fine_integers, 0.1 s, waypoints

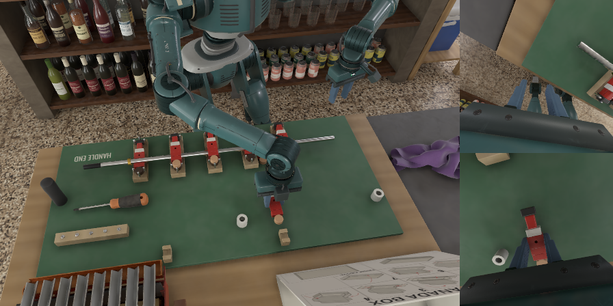R 599 -209 868, 0 1 -100, 38 93 1, 29. L 420 168 928, -1 0 -100, -9 -100 0, 38. Base. Camera 920 -547 1655, -53 32 -79, 52 85 0
59861,-20876,86808,6053,30817,102,2919,42035,16812,92806,-31369,1457,107,3819,0,0,0

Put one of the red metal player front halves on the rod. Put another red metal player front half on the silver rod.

53219,-19056,89495,5904,30773,-61,0,42014,16837,92831,-31332,1456,103,3819,-7,-13,-2
